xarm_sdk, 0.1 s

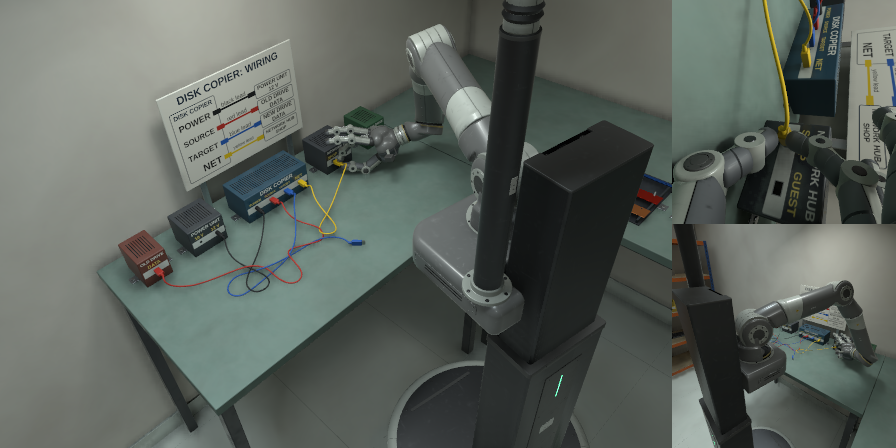R 707 -10 50, 43 83 -35, 26 26 93, 7, tips 0 -18 176, 30 95 176, 0 12 177, -30 94 176. Base. Camera -544 704 1082, 66 -35 -67, -53 -84 -9
arm.set_servo_cartesian([707.5, -9.6, 50.2, 110.6, -6.0, 150.7])
arm.set_gripper_position(37)
arm.move_thumb(0.0, -18.3, 175.9)
arm.move_index(30.3, 95.0, 176.0)
arm.move_middle(0.0, 11.6, 176.6)
arm.move_ring(-30.3, 94.2, 175.9)
base.move(0.0, 0.0, 0.0)

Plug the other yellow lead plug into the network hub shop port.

arm.set_servo_cartesian([712.1, -6.2, 47.1, 110.5, -5.5, 150.8])
arm.set_gripper_position(0)
arm.move_thumb(0.0, -5.8, 169.9)
arm.move_index(30.3, 95.1, 175.9)
arm.move_middle(0.0, -3.9, 170.6)
arm.move_ring(-30.3, 94.4, 175.8)
base.move(0.1, 0.0, 0.0)
